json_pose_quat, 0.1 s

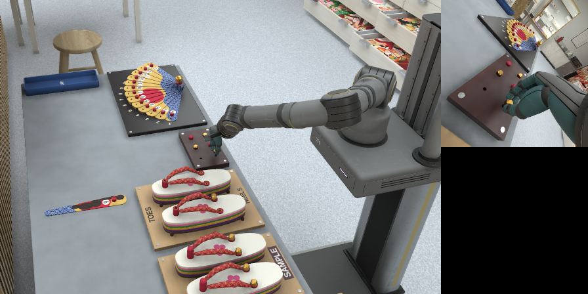R 462 -167 32, 0 -2 -100, 1 -100 2, 9, tips 13 28 105, 20 49 106, 5 50 105. Base. Camera 884 1031 984, -28 -75 -60, -95 31 5
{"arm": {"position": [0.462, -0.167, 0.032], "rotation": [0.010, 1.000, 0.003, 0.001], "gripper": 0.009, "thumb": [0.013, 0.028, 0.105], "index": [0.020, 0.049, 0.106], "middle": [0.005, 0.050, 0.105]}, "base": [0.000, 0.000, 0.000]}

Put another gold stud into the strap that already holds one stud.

{"arm": {"position": [0.463, -0.161, 0.080], "gripper": 0.000, "thumb": [0.013, 0.033, 0.103], "index": [0.020, 0.046, 0.105], "middle": [0.005, 0.049, 0.105]}}
